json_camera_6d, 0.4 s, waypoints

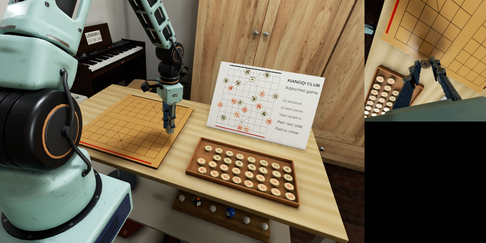R -53 17 784, -5 83 55, -45 -51 73, 29. Base. Camera 1306, 6 -83 -55
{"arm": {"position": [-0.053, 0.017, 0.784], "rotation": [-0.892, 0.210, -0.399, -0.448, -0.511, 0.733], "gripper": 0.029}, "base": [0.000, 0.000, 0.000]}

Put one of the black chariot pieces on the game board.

{"arm": {"position": [-0.098, 0.025, 0.819], "rotation": [-0.889, 0.213, -0.406, -0.455, -0.515, 0.727], "gripper": 0.000}, "base": [0.000, 0.000, 0.000]}
